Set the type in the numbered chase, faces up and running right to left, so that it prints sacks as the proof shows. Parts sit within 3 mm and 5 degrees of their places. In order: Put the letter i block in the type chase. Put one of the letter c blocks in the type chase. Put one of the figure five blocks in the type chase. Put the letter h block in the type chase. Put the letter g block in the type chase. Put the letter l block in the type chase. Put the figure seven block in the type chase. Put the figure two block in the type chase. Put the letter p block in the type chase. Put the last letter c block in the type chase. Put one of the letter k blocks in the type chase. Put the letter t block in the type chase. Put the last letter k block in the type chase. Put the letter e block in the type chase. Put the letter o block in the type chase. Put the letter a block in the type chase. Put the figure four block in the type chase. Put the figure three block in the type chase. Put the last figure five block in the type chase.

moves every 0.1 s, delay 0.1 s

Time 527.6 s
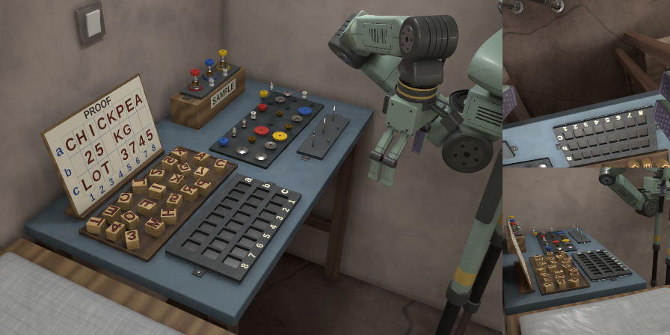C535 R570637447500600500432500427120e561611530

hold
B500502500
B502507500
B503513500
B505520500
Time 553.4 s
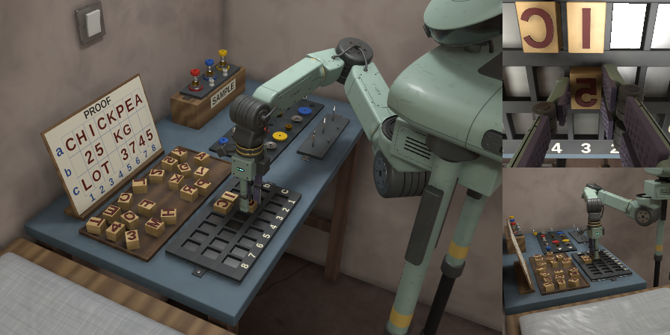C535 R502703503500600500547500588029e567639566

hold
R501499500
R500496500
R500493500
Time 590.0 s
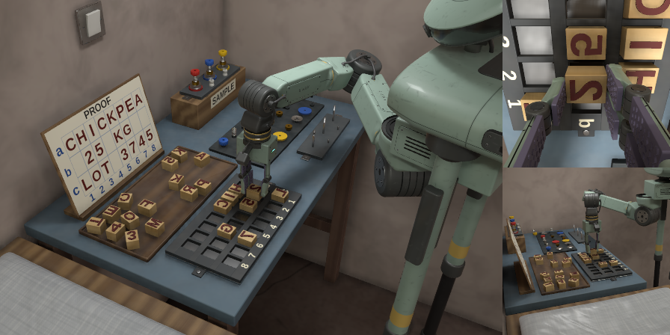C535 R507699511500600500412500547035e575648570

hold
hold
R500501500
R500502500
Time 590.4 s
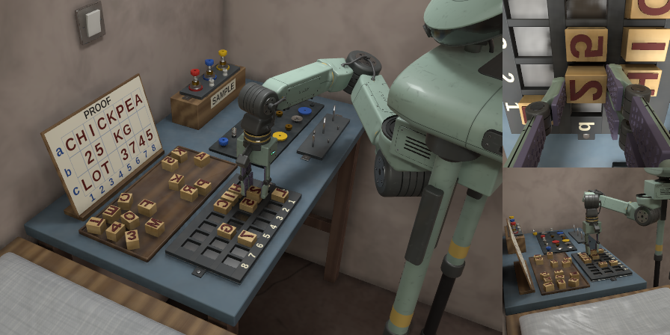C535 R507700511500600500412500547035e575649570

R500504500
R500506500500499500500
R500507500
R500507500
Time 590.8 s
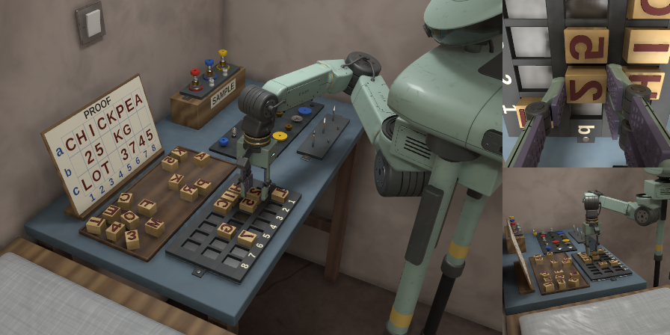C535 R507701511500600500412500547035e575649570

R499506500
R500502500500500500510
R500501500500500500505
hold
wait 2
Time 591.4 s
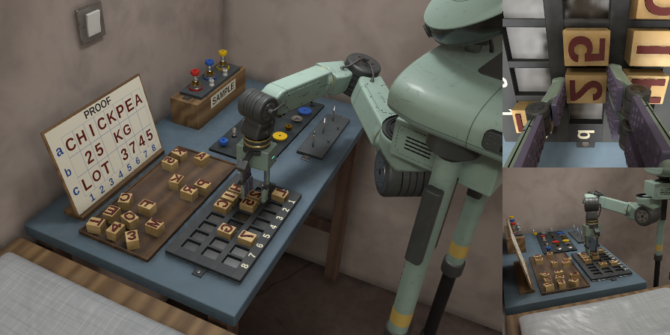C535 R507703511500600501411500546035e575650570

hold
hold
hold
R500499500
R500496500
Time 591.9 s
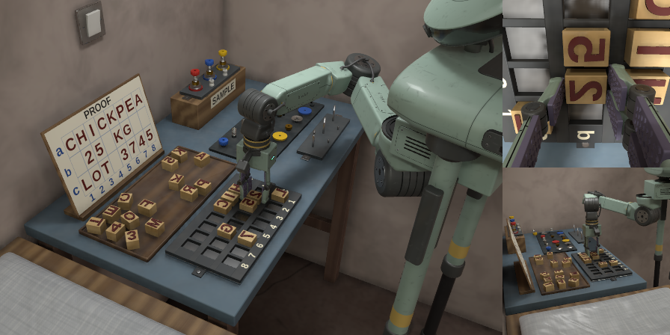C535 R507704511500600500411500546041e575651570

R500493500
R500489500
R499486500
R494484502
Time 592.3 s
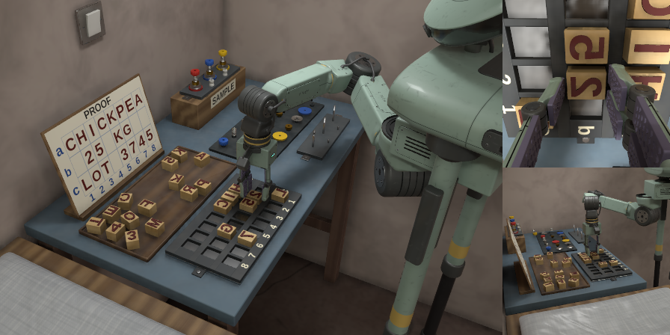C535 R507701511500600500411500546041e575649570

R486485504500501500500
R475489508
R466493510500501500500
R457497513500502500500
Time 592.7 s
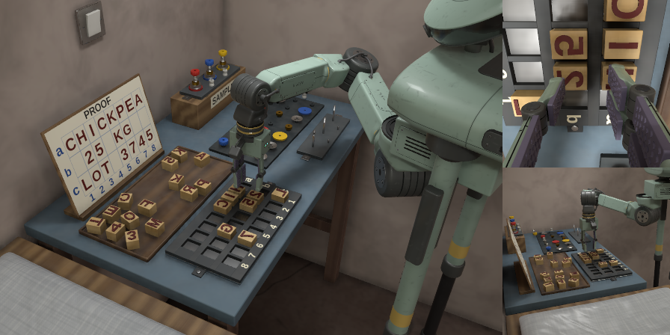C535 R501695513500600500412500547041e571646569

R452499514
R455502514500502501500
R461503512500502501500
R470505509
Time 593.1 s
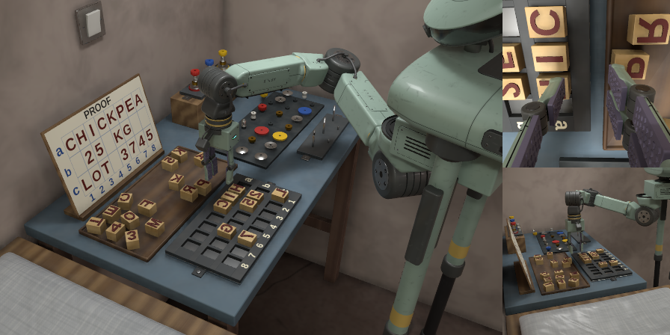C535 R482694519501600500413501549041e558646565

R480507506
R491506503
R497502501
hold
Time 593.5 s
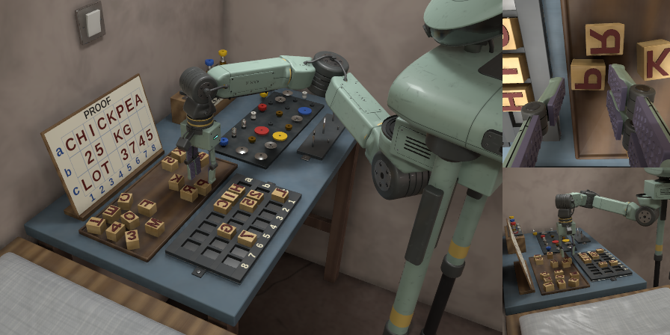C535 R473696522501600500414501550041e552647563

hold
R500505501
R499509501
R499513501
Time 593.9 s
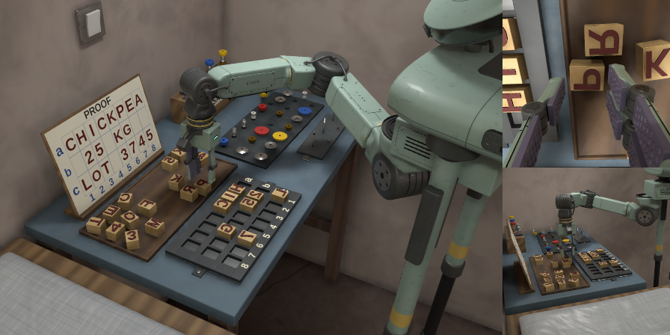C535 R473697522500600500414500550041e553647563

R500514500
R500512500
R500507500
R500504500
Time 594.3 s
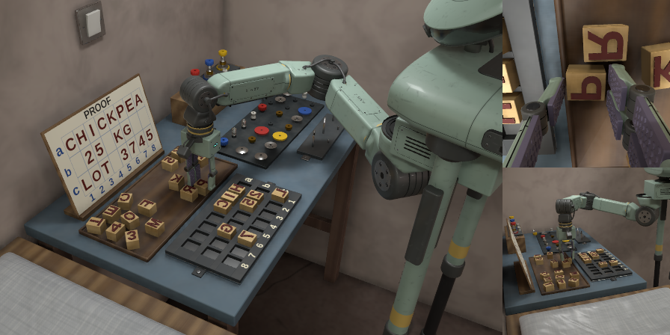C535 R473702522500600500414500550041e552650564

hold
hold
R500500500500501500489
hold
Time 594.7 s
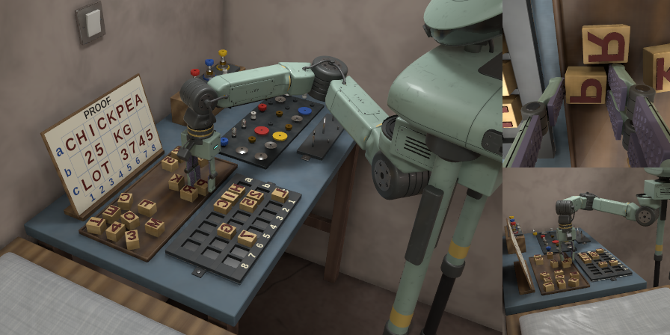C535 R473703522500600500414500550041e553650564

R500500500500500500500
hold
hold
R500500500500500500493
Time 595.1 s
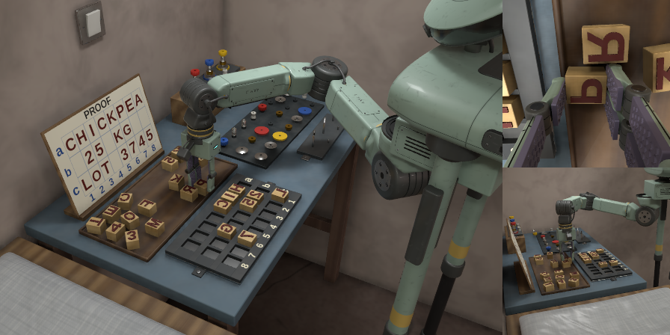C535 R473703522500600500414500551035e553650564

R500499500
R500495500
R500490500
R500485500
R500482499
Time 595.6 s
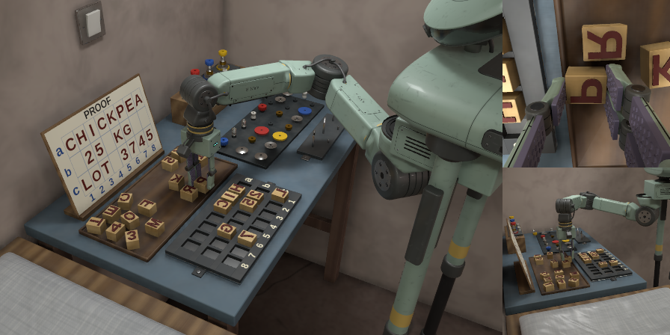C535 R473701522500600500414500551035e553649564

R501480493
R502481485
R504485473500499500500
R506491463500498500500
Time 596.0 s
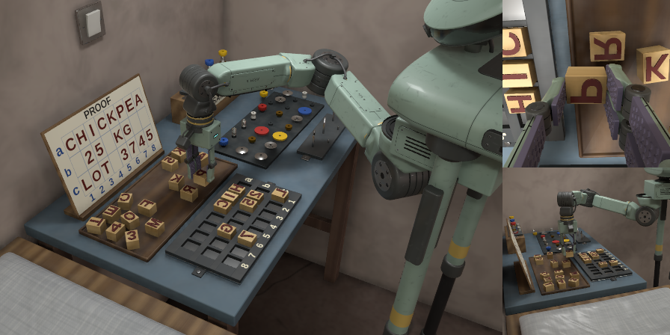C535 R473693518500600500414500551035e552645563

R507496453500498500500
R508499448500498500500
R508502449e476498486
R507504458499499500500
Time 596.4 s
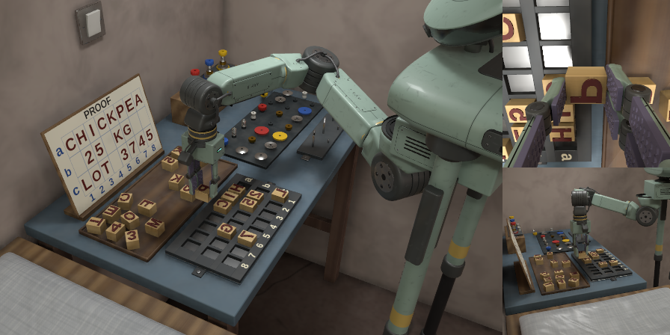C535 R476691498500600501412499548035e544641558

R505509469499499499500
R503513479
R501515490500499500500
R500515497
